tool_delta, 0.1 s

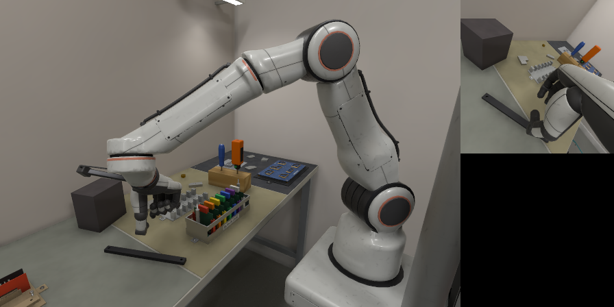R -228 396 596, -11 99 4, 9 -3 100, 19, tips 24 38 155, 24 95 156, 9 62 106, -14 57 94, -30 56 85. Base. Camera 494, 0 30 95, 100 1 0

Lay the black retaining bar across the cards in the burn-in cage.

R505491520502494506500t500500500i500500500m500500500r500500500l500500500 B500500500
